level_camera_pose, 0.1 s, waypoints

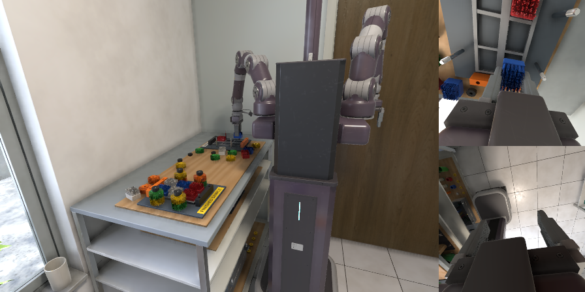R 737 303 1156, 0 100 0, 93 0 -38, 94. L 102 409 1488, 0 100 0, 37 0 93, 38. Base. Camera 494, -2 31 95, 100 5 0
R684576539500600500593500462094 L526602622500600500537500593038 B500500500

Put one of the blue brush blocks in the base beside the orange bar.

L526608622500600499537501593000
